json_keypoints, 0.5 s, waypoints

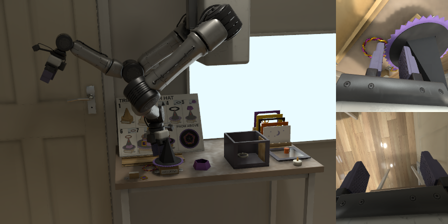R 725 -170 410, 50 0 -87, 0 -100 0, 94. L 256 -31 70, -6 10 -99, -57 81 12, 29. Base. Camera 399 1548 628, -11 -97 -23, -99 13 -3
{"right": {"points": [665.3, -169.9, 514.3, 725.5, -112.9, 410.5, 725.1, -226.9, 410.3]}, "left": {"points": [263.4, -43.1, 188.7, 241.6, -11.5, 72.4, 269.9, -51.5, 66.7]}, "base": [0.0, 0.0, 0.000]}

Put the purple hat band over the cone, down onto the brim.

{"left": {"points": [249.1, -43.6, 270.0, 215.1, 2.3, 155.4, 274.3, -63.9, 146.1]}}
